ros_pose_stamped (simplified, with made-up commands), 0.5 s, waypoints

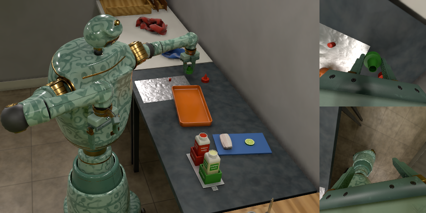R 333 -238 1126, 0 -1 -100, 0 -100 1, 110. L 55 757 888, 0 2 -100, 40 92 1, 46. Base. Camera 1154 -1000 2053, -49 66 -57, 79 62 4
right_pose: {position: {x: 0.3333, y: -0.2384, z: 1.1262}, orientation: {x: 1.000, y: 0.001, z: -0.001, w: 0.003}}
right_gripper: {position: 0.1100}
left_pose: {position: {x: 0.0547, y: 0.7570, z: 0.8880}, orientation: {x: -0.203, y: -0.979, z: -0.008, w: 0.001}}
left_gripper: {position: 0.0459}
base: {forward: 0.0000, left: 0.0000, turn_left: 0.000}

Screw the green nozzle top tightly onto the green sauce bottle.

right_pose: {position: {x: 0.3335, y: -0.2388, z: 1.1261}, orientation: {x: 1.000, y: 0.001, z: -0.001, w: 0.002}}
left_pose: {position: {x: 0.1747, y: 0.6203, z: 0.9692}, orientation: {x: -0.420, y: -0.907, z: -0.001, w: -0.001}}
left_gripper: {position: 0.0408}
